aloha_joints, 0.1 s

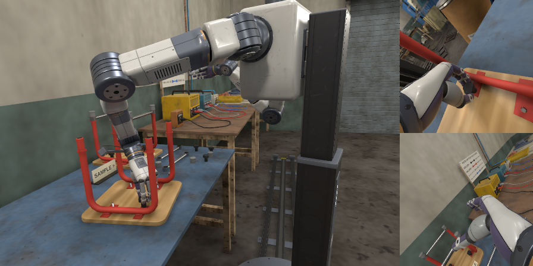R joints 14 23 -10 135 -9 -69 106, 570 -232 1190, 85 46 -25, 49 -86 11, 96, tips 15 -12 123, 21 106 124, 4 106 125, -13 107 122, -28 104 102. L joints 71 46 -118 85 95 -82 -158, 382 340 782, -1 -1 -100, 95 -30 0, 24, tips 15 -26 124, 24 -66 126, 5 -65 125, -10 -41 58, -21 -40 52. Torso joints 780. Base. Camera -232 844 1201, 56 -79 -25, -82 -57 -4
[1.248, 0.802, -2.059, 1.484, 1.666, -1.432, -2.762, 0.25, 0.015, -0.026, 0.124, 0.024, -0.066, 0.126, 0.005, -0.065, 0.125, -0.010, -0.041, 0.058, -0.021, -0.040, 0.052, 0.244, 0.405, -0.171, 2.365, -0.165, -1.210, 1.853, 1.00, 0.015, -0.012, 0.123, 0.021, 0.106, 0.124, 0.004, 0.106, 0.125, -0.013, 0.107, 0.122, -0.028, 0.104, 0.102, 0.780, 0.000, 0.000, 0.000]

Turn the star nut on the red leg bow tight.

[1.277, 0.779, -2.113, 1.516, 1.611, -1.424, -2.810, 0.10, 0.016, -0.038, 0.121, 0.023, -0.058, 0.124, 0.006, -0.059, 0.123, -0.010, -0.041, 0.056, -0.021, -0.040, 0.052, 0.243, 0.404, -0.172, 2.363, -0.166, -1.207, 1.853, 1.00, 0.015, -0.012, 0.123, 0.021, 0.106, 0.124, 0.004, 0.106, 0.125, -0.013, 0.107, 0.122, -0.028, 0.104, 0.102, 0.780, 0.000, 0.000, 0.000]
